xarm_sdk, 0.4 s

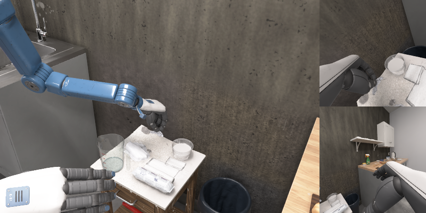R 690 48 442, -6 74 -67, 84 39 36, 136, tips 21 -15 175, 30 148 177, 6 149 178, -18 150 173, -40 147 146. L 482 677 126, -1 11 -99, -34 -94 -10, 0, tips 24 -71 173, 29 -90 177, 6 -69 177, -18 -77 173, -39 -81 155. Camera 1111 -244 962, -47 70 -53, 83 56 1
right.set_servo_cartesian([689.8, 48.0, 441.6, 151.4, -40.4, 134.4])
right.set_gripper_position(850)
right.move_thumb(21.2, -15.5, 175.3)
right.move_index(29.9, 148.5, 177.0)
right.move_middle(5.6, 149.2, 177.9)
right.move_ring(-17.8, 149.7, 172.7)
right.move_little(-39.9, 147.0, 145.9)
left.set_servo_cartesian([482.3, 677.0, 125.5, -174.4, 2.5, -19.6])
left.set_gripper_position(0)
left.move_thumb(23.7, -71.5, 172.9)
left.move_index(29.4, -89.6, 177.1)
left.move_middle(6.1, -69.1, 177.0)
left.move_ring(-18.0, -77.4, 172.7)
left.move_little(-38.8, -80.5, 155.3)

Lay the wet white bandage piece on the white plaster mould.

right.set_servo_cartesian([690.0, 48.2, 441.5, 151.3, -40.4, 134.5])
left.set_servo_cartesian([471.6, 651.7, 126.6, -181.7, 6.6, -33.9])
left.set_gripper_position(1)
left.move_thumb(23.9, -86.6, 165.5)
left.move_index(28.9, -80.1, 174.4)
left.move_middle(6.5, -64.1, 174.2)
left.move_little(-38.7, -81.0, 155.4)
